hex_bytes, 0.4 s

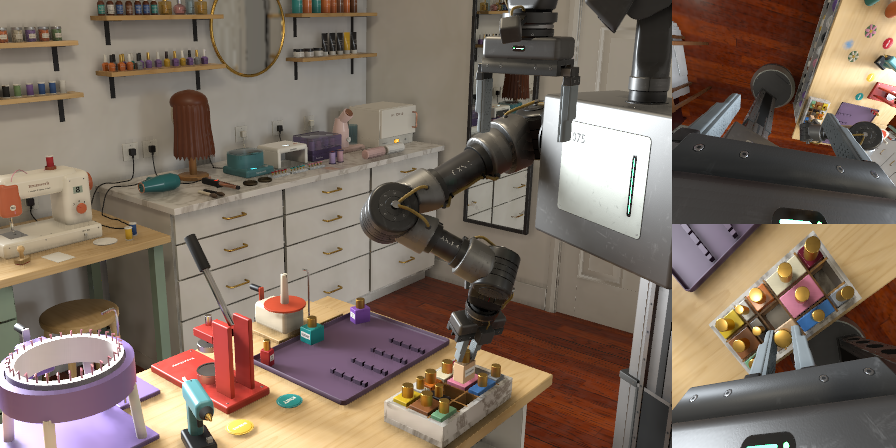R 278 723 1439, -14 92 36, 93 0 36, 21. L 254 157 987, 0 100 0, -74 0 68, 110. Base. Camera 881, 0 28 96, 100 1 0

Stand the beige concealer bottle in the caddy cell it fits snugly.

73480F8F28158117CDFFF800800800800800800000800800800
